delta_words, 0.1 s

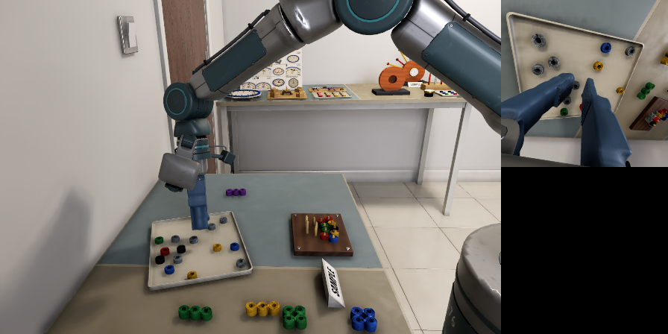R -117 382 639, 4 97 -25, 9 -26 -96, 19. Base. Camera 432, -1 38 93, 100 3 0

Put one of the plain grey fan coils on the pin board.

R left 11 down 11 cw 1 tipleft 1 B500500500
